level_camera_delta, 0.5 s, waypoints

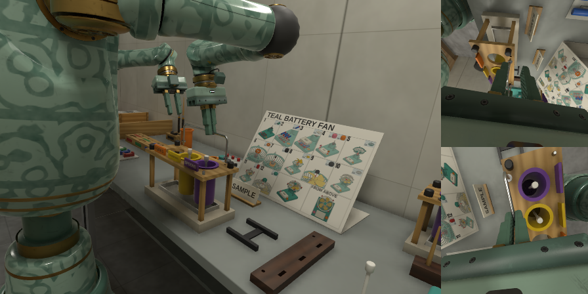R -16 163 765, 18 97 -19, -74 0 -67, 5. L -148 140 941, 27 86 -43, 85 0 53, 23. Base. Camera 395, 2 26 96, 100 -7 0

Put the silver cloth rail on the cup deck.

R499520499500500500495 L500500500 B500500500
